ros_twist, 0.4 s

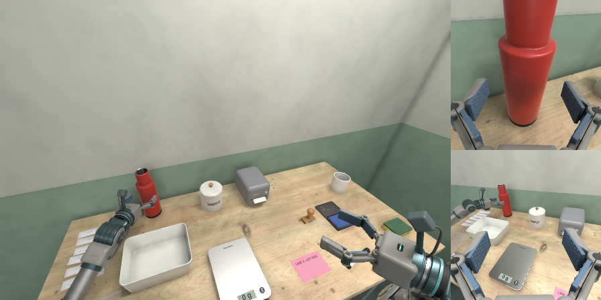R 231 -377 1274, 96 26 -14, 26 -97 -5, 96. L 785 -9 1047, 82 -53 -22, -54 -84 1, 96. Base. Camera 114 -46 1629, 75 -41 -52, -48 -88 0

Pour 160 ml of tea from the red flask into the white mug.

right_twist: {linear: {x: 0.001, y: -0.001, z: 0.000}, angular: {x: 0.00, y: 0.00, z: 0.00}}
right_gripper: {position: 0.096}
left_twist: {linear: {x: 0.095, y: -0.066, z: -0.032}, angular: {x: 0.00, y: 0.01, z: -0.01}}
left_gripper: {position: 0.096}
cmd_vel: {linear: {x: 0.000, y: 0.000}, angular: {z: 0.000}}
